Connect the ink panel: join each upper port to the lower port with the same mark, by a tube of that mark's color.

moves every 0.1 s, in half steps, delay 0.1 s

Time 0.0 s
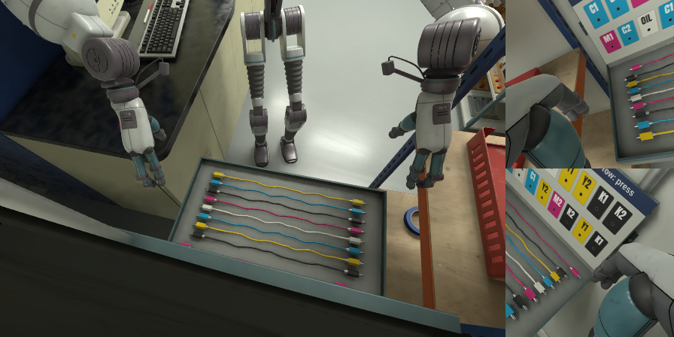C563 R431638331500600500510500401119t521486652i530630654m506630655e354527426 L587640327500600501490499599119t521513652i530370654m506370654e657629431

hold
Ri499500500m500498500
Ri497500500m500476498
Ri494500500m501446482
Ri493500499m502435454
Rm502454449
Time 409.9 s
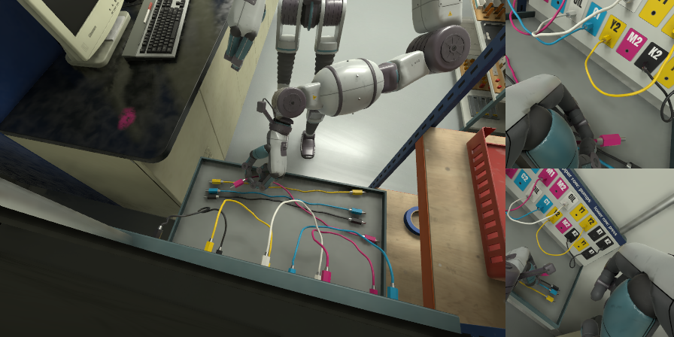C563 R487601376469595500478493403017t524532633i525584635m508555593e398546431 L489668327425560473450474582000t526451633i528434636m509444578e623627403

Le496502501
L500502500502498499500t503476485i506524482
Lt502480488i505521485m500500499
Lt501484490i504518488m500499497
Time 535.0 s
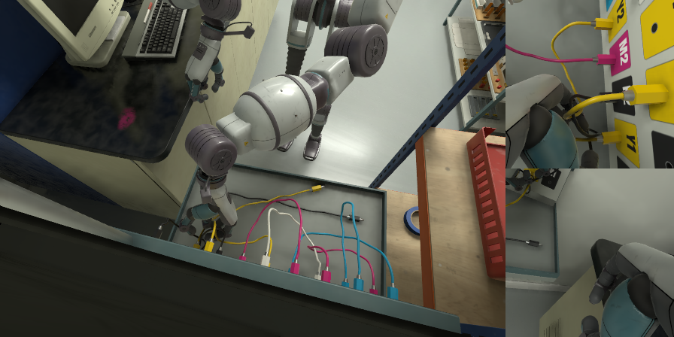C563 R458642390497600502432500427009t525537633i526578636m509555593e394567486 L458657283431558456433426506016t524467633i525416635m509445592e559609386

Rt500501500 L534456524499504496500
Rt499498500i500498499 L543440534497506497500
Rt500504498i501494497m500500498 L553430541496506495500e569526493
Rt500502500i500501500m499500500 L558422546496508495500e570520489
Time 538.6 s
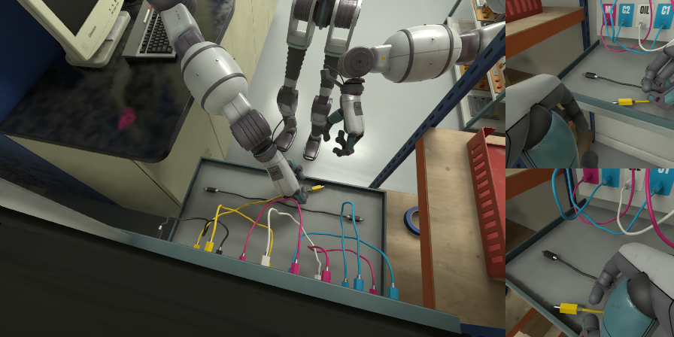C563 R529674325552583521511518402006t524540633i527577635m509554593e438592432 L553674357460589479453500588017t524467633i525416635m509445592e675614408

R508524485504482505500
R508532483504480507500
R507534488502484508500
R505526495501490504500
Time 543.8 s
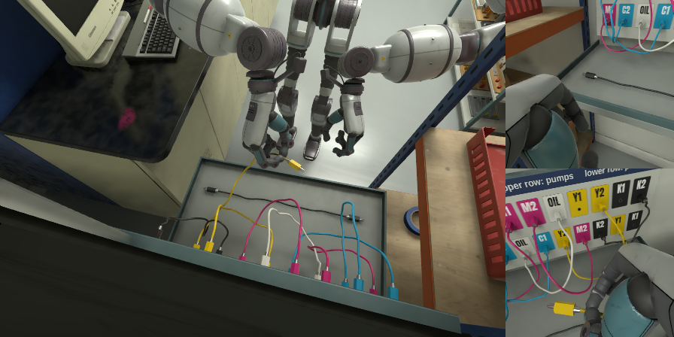C563 R512632325549583474429520432000t524549634i528565636m508555578e422576439 L553674357460589479453500588017t524467633i525416635m509445592e675614408

R479460493501536502500e513490480
R480474479500536500500e522494473
R478488465502538499500
R478500452502538499500
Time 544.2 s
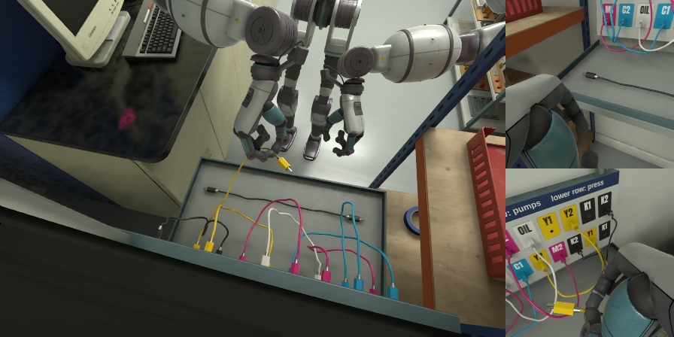C563 R506624322540583461414520453000t524549634i528565636m508555578e424574436 L553674358460589479453500588017t524467633i525416635m509445592e675614408

R479510446501538502500
R478514444501538502500e554506454
R480512441500538500500e558502453
R478510442500538500500e560504454
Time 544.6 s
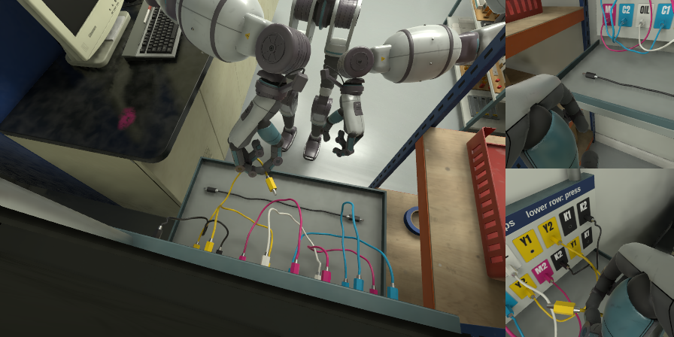C563 R501625311529583452405521478000t524549634i528565636m508555578e433575428 L553674357460589479453500588017t524467633i525416635m509445592e675614408

R478514444501538502500e566506455
R478514444499540502500e570504454
R480512441498538501500e573502455
R482512443500534500500e573500457
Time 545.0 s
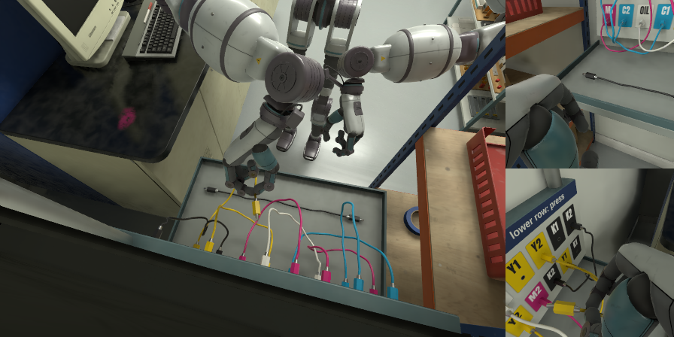C563 R496627298515583446402521505000t524549634i528565636m508555578e446576419 L553674357460589479453500588017t524467633i525416635m509445592e675614408

R483512445501530502500e574498459
R486512450499524502500e569496464
R490512455498518501500
R493508467500510500500
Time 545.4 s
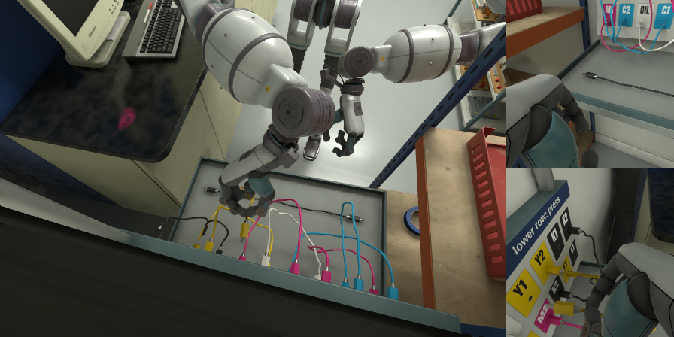C563 R492630287504583444405521524000t524549634i528565636m508555578e461576411 L553674357460589479453500588017t524467633i525416635m509445592e675614408

R496506478500506500500
hold
hold
hold
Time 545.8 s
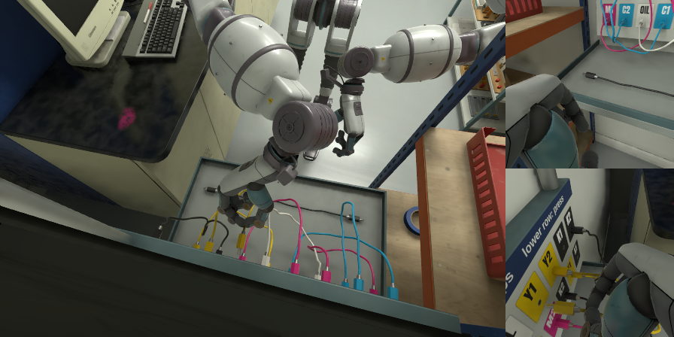C563 R491631283502583444406521528000t524549634i528565636m508555578e468575408 L553674357460589479453500588017t524467633i525416635m509445592e675614408

hold
hold
hold
R497502488502504501500
R494502479504508501500
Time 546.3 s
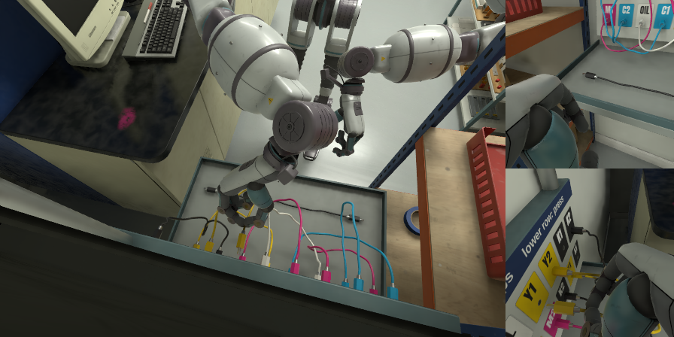C563 R491631283502583444406521528000t524549634i528565636m508555578e467575408 L553674357460589479453500588017t524467633i525416635m509445592e675614408

R497500480504506499500
R499502488
R495504495
R495506497
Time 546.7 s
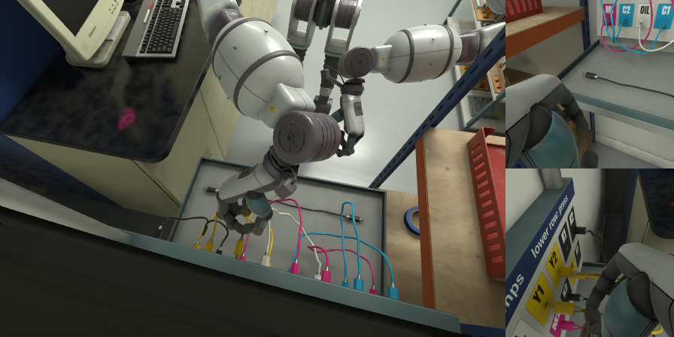C563 R490631279500584446407520532000t524549634i528565636m508555578e474574406 L554674357460589479453500588017t524467633i525416635m509445592e675614408

R495506495
R498508494
R500504494
R499500496
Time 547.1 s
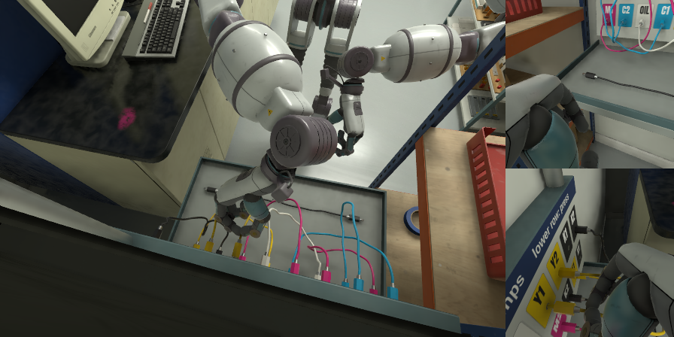C563 R489633278500584446407521532000t524549634i528565636m508555578e475574405 L553674357460589479453500588017t524467633i525416635m509445592e675614408

R497498497
hold
hold
hold
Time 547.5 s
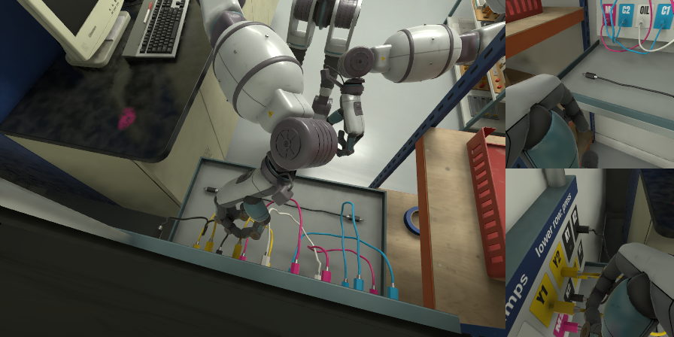C563 R489633278500584446407520532000t524549634i528565636m508555578e476574405 L553674357460589479453500588017t524467633i525416635m509445592e675614408

hold
R498500494
R497500490
R498500486
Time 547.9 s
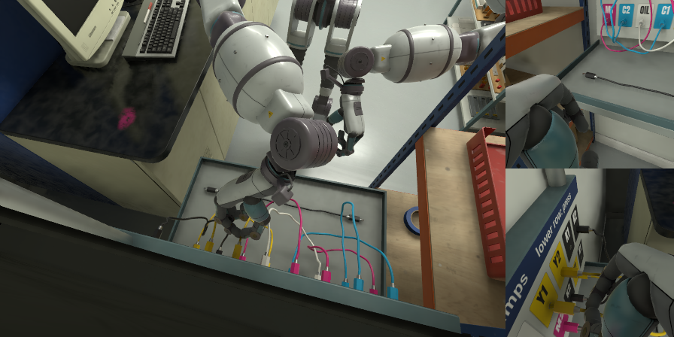C563 R489633277500584446407520532000t524549634i528565636m508555578e476574405 L553674357460589479453500588017t524467633i525416635m509445592e675614408

R498502486
R498502486
R494502485
R495504483
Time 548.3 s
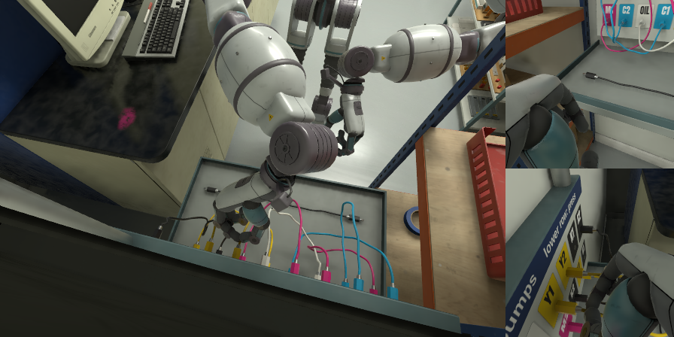C563 R489632275500584446407521532000t524549634i528565636m508555578e480573404 L553674358460589479453500588017t524467633i525416635m509445592e675614408

R495504481
R495504481
R494504479
R492504477
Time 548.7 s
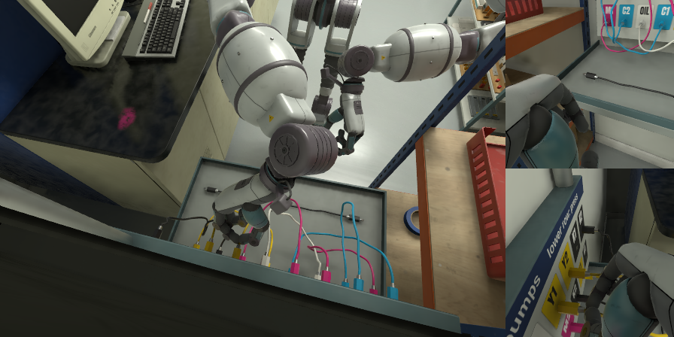C563 R488632274500584445407520532000t524549634i528566636m508555578e482573403 L553674358460589479453500588017t524467633i525416635m509445592e675614408

R492504477
hold
hold
hold
R493504483
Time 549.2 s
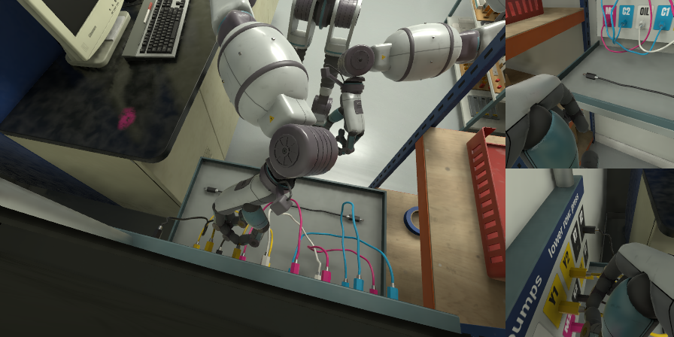C563 R488632274500584445408521532000t524549634i528566636m508555578e483573403 L553673358460589478453500588017t524467633i525416635m509445592e675614408

R495504489
R496504495
R498504499
R500504500502500499500
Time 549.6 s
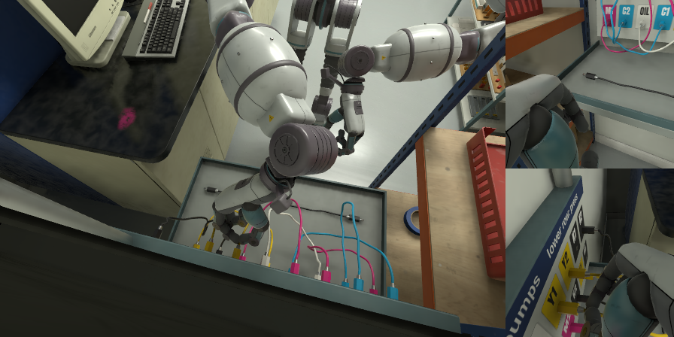C563 R488632275500583445407521532000t524549634i528566636m508555578e481573404 L553674358460589479453500588017t524467633i525416635m509445592e675613408

R501504502
R501504504
R499504504
R499504504
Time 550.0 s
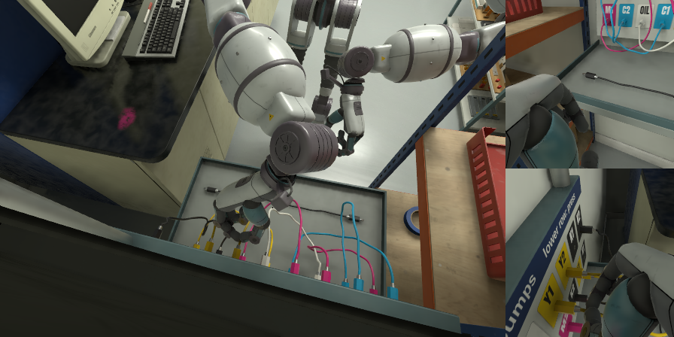C563 R489632276500584445408521532000t524549634i528565636m508555578e479574404 L553674357460589479453500588017t524467633i525416635m509445592e675614408

hold
hold
hold
R500502500t504523484i505479483m500500501
Rt502508492i502494492m500499506
